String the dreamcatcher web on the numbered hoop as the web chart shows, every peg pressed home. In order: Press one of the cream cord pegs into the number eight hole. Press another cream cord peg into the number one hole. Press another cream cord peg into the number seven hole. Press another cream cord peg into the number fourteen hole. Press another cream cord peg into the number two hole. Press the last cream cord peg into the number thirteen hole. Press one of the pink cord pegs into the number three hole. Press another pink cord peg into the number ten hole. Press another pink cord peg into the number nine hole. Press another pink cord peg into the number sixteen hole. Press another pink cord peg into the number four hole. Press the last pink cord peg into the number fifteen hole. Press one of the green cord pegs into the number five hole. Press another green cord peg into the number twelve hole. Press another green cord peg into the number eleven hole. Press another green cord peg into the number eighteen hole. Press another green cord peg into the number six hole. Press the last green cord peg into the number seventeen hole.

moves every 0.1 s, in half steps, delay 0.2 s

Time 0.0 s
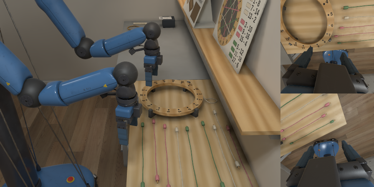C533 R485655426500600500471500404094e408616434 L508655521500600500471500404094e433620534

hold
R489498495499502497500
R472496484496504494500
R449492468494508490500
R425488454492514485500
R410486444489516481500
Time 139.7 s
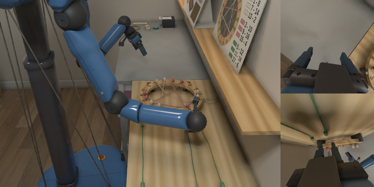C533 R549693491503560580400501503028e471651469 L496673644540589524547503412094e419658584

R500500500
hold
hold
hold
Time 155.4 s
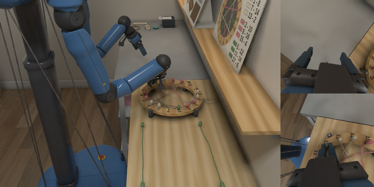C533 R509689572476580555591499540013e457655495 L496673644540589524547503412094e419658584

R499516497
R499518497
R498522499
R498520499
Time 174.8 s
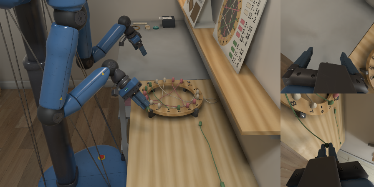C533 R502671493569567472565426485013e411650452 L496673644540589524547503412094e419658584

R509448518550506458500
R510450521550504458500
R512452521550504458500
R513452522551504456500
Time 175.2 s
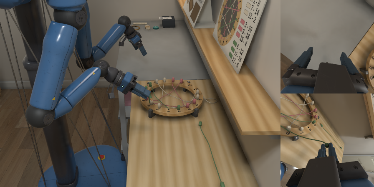C533 R504659497586549490539422451013e406643441 L496673644540589524547503412094e419658584

R516452526551500456500
R519450534550496458500
R522446540551492461500
R530446551553484466500
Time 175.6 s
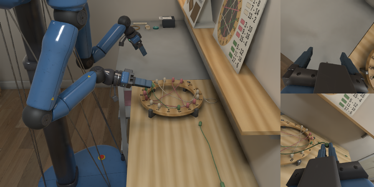C533 R507650502597524500516434426013e407639434 L496673644540589524547503412094e419658584

R538448559552474472500
R545454567552468486500
R550460570549466500500
R546476556529474510500
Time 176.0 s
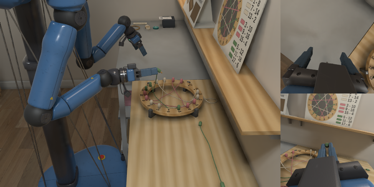C533 R515638514598492518515468407013e404643442 L496673644540589524547503412094e419658584

R535490538509484513500
R530496530499488515500
R528498530496488516500
R527500531494490517500
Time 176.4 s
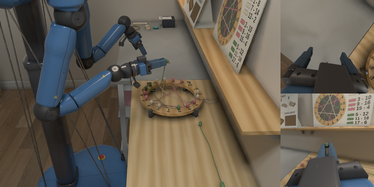C533 R524633525594494533532487406013e406649457 L496673644540589524547503412094e419658584

R536512540491490522500
R555542556487490540500
R569568568480488553500
R569584568480488553500
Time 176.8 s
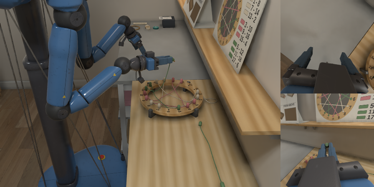C533 R532635533591511539541488409013e414654465 L496673644540588525547503412094e419658584

R567592563483492547500
R565592557484494541500
R564590555484494537500
R563592554487494534500
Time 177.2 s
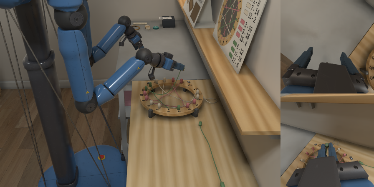C533 R548654547577548542551494414013e438658482 L496673644540589524547503412094e419658584

R560592550487496531500
R555594543485496530500
R542584532486498529500
R524560514490500520500
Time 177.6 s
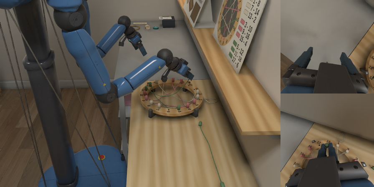C533 R562674559560570538555498417013e459655494 L496673644540589525547503412094e419658584

R510534503493502510500
R501516498
R500506500
R500502500500500500500
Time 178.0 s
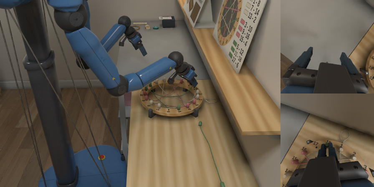C533 R567686562550580534556500417013e470650501 L496673645540589524547503412094e419658584

hold
hold
hold
hold
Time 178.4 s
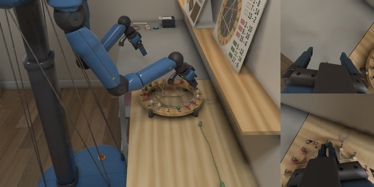C533 R567687562550580533556500417013e470650501 L496673644540589524547503412094e419658584

R501500498504500491500
R501502498508500484500
R498502499506500487500
R498502499
R500504500
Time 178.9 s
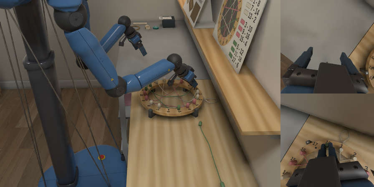C533 R567687562555576535555499417013e467651499 L496673644540589524547503412094e419658584

R500510500
R498512499
R496514498
R496516498
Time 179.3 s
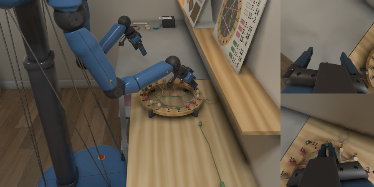C533 R567688562556574536555498417013e466652499 L496673644540589524547503412094e419658584

R496520498
R496520498
R496522498
R497522496
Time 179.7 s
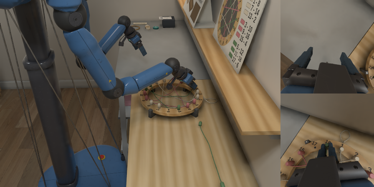C533 R567689561557573537555498417013e465652498 L496673644540588524547503412094e419658584

hold
R499508497
R498504499
R500502500
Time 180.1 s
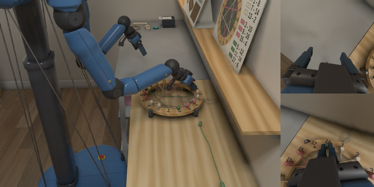C533 R567691562558573537555498417013e465652498 L496673644540588524547503412094e419658584

hold
hold
hold
hold
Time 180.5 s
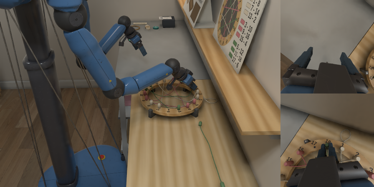C533 R567691562557574536555498417013e466652499 L496673644540589524547503412094e419658584

R499502497499500502510
hold
hold
hold
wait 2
